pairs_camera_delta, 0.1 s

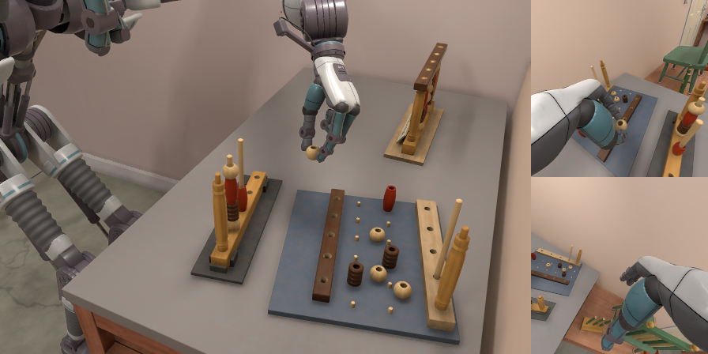R -195 -145 413, 0 82 57, 89 26 -38, 119, tips 21 -14 152, 30 130 154, 6 130 155. L 96 -57 881, -31 88 35, -58 -47 67, 11, tips 21 -36 153, 23 -79 155, 9 -55 79. Base. Camera 627, 0 -82 -57

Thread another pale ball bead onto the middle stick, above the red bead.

R: position x=+0 y=+0 z=+0 thumb thumb_x=+0 thumb_y=+0 thumb_z=+0 | L: position x=-23 y=-18 z=-5 rotation rx=+0.0 ry=-7.7 rz=-5.5 grip=-11 thumb thumb_x=+0 thumb_y=-10 thumb_z=-2 index index_x=+1 index_y=+9 index_z=-2 middle middle_x=+0 middle_y=+0 middle_z=+0
